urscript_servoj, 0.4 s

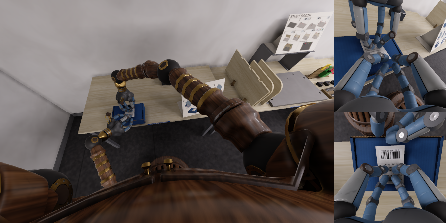R joints -17 80 -119 45 121 -72 11, 618 229 105, -31 0 -95, 69 69 -22, 19, tips 0 -20 179, 19 0 178, -1 19 178, -19 1 178. L joints 14 -24 11 125 60 -71 91, 514 225 133, 69 -55 -47, 9 -57 82, 18, tips 0 18 179, 19 0 179, 0 -19 179, -19 0 179. Torso joints 453. Base. Camera 98 -8 900, 49 -7 -87, -15 -99 0
servoj([-0.2987, 1.3994, -2.0764, 0.7800, 2.1060, -1.2615, 0.1853]) # right
rq_move(230) # right
set_thumb([0.000, -0.020, 0.179]) # right
set_index([0.019, 0.000, 0.178]) # right
set_middle([-0.001, 0.019, 0.178]) # right
set_ring([-0.019, 0.001, 0.178]) # right
servoj([0.2513, -0.4162, 0.1863, 2.1785, 1.0425, -1.2462, 1.5937]) # left
rq_move(232) # left
set_thumb([0.000, 0.018, 0.179]) # left
set_index([0.019, 0.000, 0.179]) # left
set_middle([0.000, -0.019, 0.179]) # left
set_ring([-0.019, 0.000, 0.179]) # left
set_torso([0.453])
set_base([0.000, 0.000, 0.0000])

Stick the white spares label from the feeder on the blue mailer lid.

servoj([-0.2940, 1.4027, -2.0742, 0.7850, 2.1049, -1.2642, 0.1857]) # right
rq_move(200) # right
set_index([0.019, 0.000, 0.179]) # right
set_middle([0.000, 0.042, 0.186]) # right
set_ring([-0.039, 0.002, 0.186]) # right
servoj([0.2151, -0.4529, 0.2819, 2.1471, 1.2122, -1.3142, 1.4394]) # left
set_base([0.000, 0.000, 0.0002])
